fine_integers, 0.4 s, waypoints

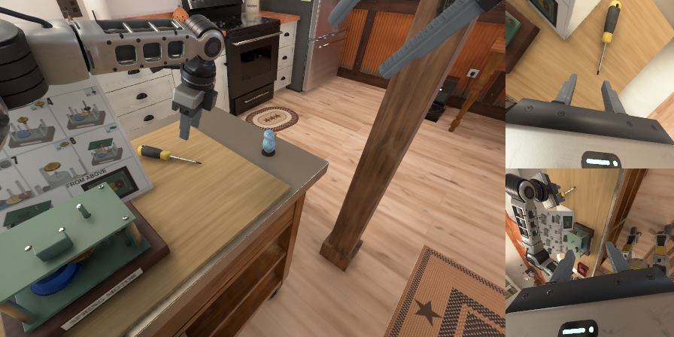R 381 1 410, 5 58 -82, 0 -82 -58, 58. L 544 326 160, -1 31 -95, 100 6 1, 46. Base. Head 18 41. Camera 120 26 461, 72 24 -66, 31 -95 0
38125,90,41028,-25260,188,-631,5787,54355,32579,16042,-19877,-21076,-3262,4636,0,0,0,3174,7153

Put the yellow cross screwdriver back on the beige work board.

38116,82,41035,-25264,193,-642,5787,46528,24242,20414,-19844,-21094,-3151,4636,-1,1,-3,3178,7149
